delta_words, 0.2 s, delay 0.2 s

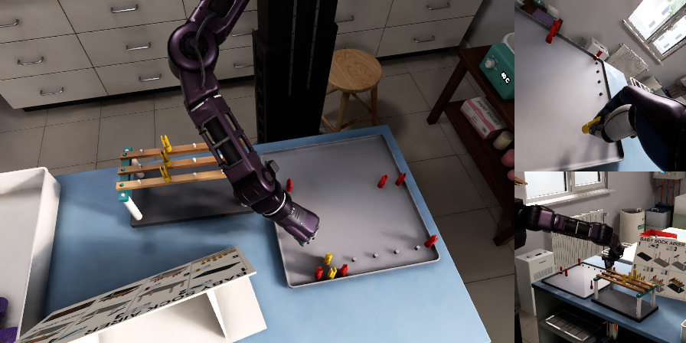R 79 749 313, 4 100 -2, 94 -5 -35, 0, tips 13 30 105, 14 46 106, 6 37 57, -8 34 51, -18 33 46. Base. Camera 809, -2 84 53, 100 3 0

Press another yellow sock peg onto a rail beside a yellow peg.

R left 46 up 73 away 18 cw 12t501508498i501492498m500500497r500500498l500501498 B500500500
